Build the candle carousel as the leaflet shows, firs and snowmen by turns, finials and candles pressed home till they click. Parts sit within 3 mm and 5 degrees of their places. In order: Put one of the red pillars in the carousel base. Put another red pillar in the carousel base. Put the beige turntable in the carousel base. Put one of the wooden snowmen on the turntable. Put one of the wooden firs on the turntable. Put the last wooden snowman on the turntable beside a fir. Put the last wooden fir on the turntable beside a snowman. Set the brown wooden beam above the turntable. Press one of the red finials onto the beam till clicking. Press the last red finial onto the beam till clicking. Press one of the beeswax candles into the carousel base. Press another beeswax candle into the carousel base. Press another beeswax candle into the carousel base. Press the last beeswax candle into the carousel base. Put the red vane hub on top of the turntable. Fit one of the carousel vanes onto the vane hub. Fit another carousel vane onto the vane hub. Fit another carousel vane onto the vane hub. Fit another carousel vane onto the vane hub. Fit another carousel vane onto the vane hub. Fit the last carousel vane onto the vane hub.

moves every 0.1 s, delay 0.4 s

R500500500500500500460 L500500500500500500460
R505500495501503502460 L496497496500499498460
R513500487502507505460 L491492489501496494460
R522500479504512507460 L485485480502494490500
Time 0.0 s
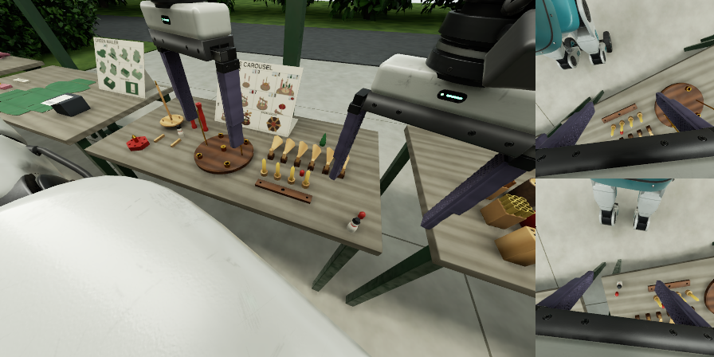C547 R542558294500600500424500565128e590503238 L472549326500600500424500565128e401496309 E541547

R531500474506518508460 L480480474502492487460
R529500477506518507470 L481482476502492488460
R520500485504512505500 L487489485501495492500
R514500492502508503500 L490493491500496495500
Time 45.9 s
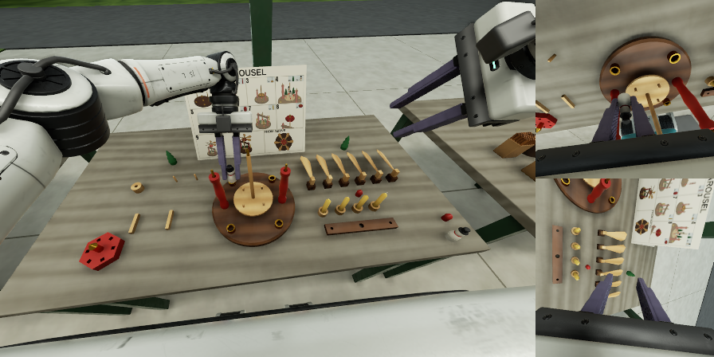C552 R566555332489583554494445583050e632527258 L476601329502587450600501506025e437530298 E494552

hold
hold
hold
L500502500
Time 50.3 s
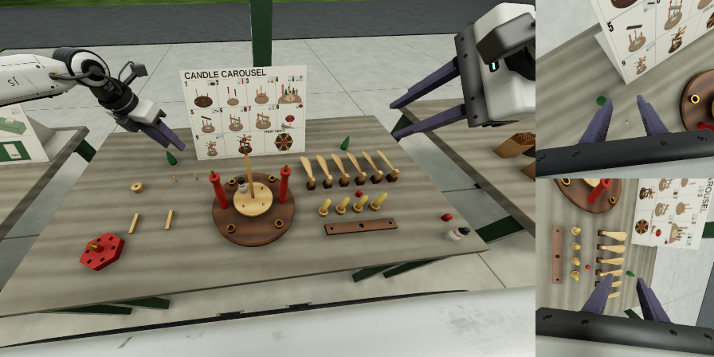C552 R566556332489583554494445583050e633527258 L421599363518594530594493466051e383524273 E494552

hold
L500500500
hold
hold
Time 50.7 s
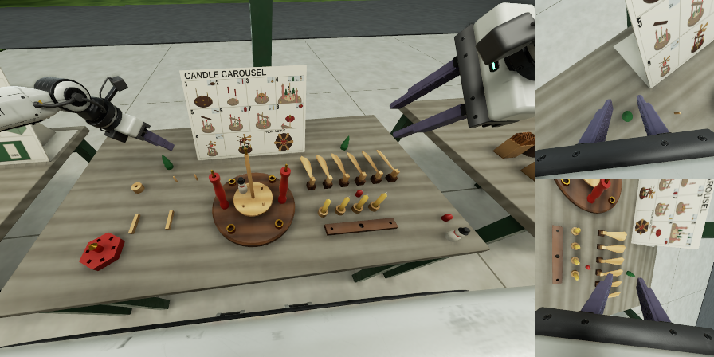C552 R566556332489583554494445583050e633527258 L410605370520587546592500460051e378531268 E494552

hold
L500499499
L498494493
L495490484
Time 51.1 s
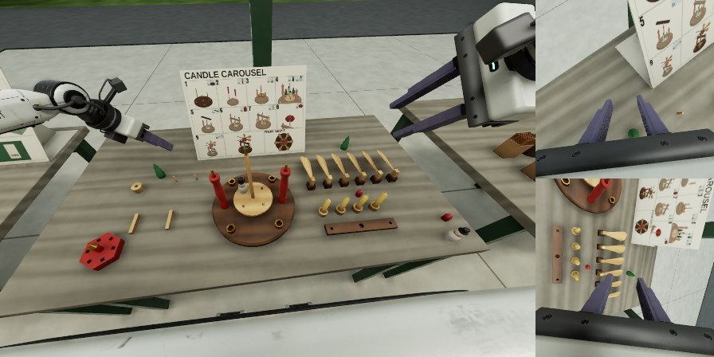C552 R566556332489583554494445583050e633527258 L409605370520586546592500461051e378531267 E494552

L491493472e484492474
L489499465
L491506471500501500500
L494510481
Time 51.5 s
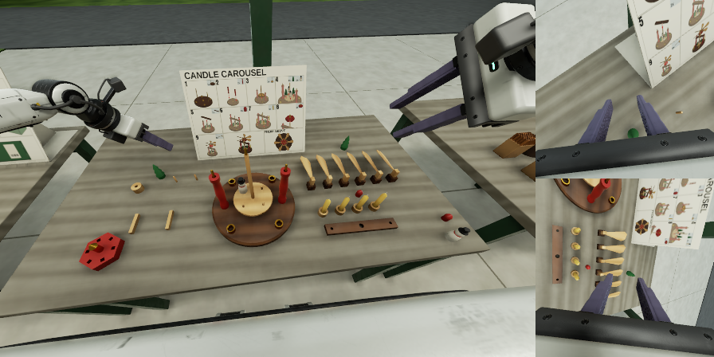C552 R566556332489583554494445583050e633527258 L409604369520587546592500461051e377530266 E494552

L497508491
hold
L501500500
hold
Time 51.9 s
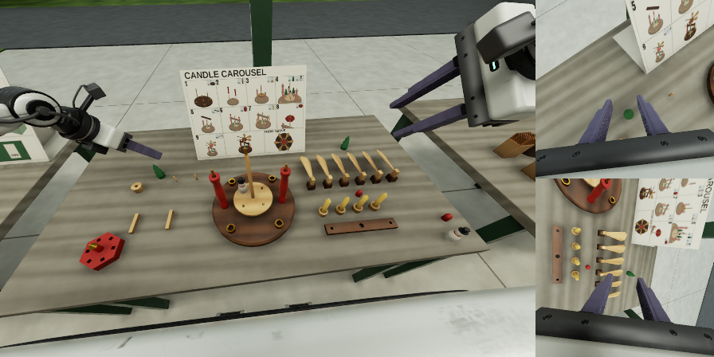C552 R566555332489583554494445583050e633527258 L405603356520586547592501460051e370529254 E494552

L500502500
L500512499
L500523499499500500500
L500531499
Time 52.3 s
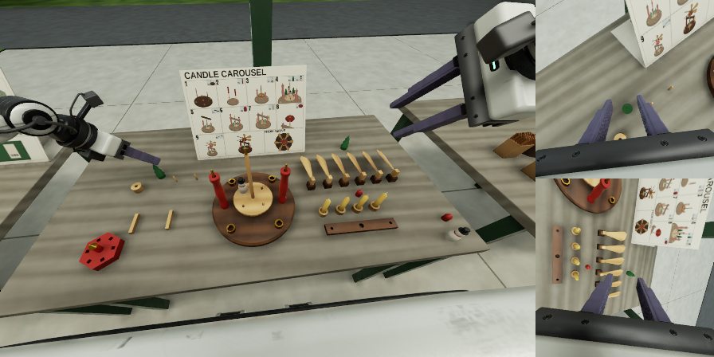C552 R566555332489583554494445583050e633527258 L404605353520586546592500460051e369530252 E494552

L500532500
L499526500
L499518500501500500460
L500510500500500500460
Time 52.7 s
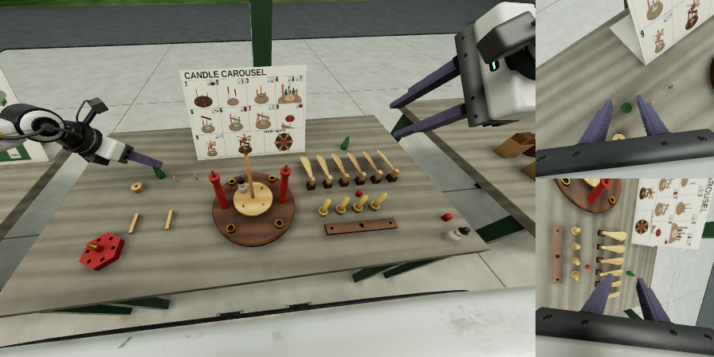C552 R566555332489583554494445583050e633527258 L404610353520587545592500460051e369531253 E494552

L500504499500500500460
L500500500
L500500500500499500460
L500500500500500500472
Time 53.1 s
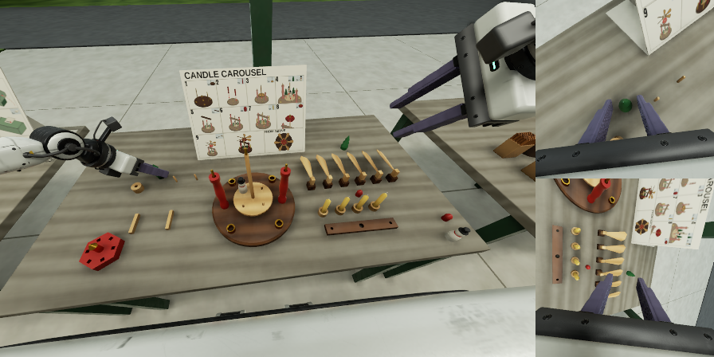C552 R566555332489583554494445583050e633527258 L404622353520587546592500460051e370535256 E494552

hold
hold
hold
hold
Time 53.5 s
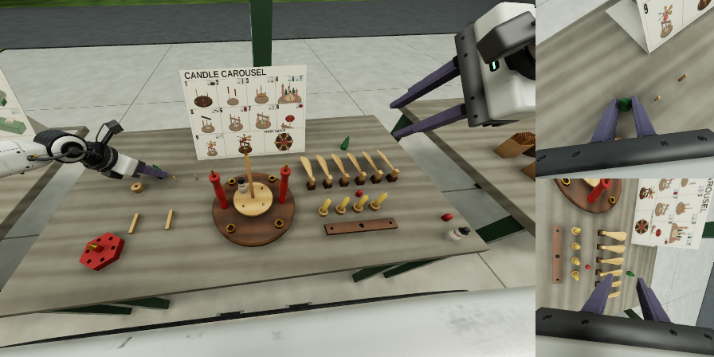C552 R566555332489583554494445583050e633527258 L404623353520587546592500460027e370536256 E494552

hold
L503487497
L506473493
L513463486e494484485
L521459478
L527459472
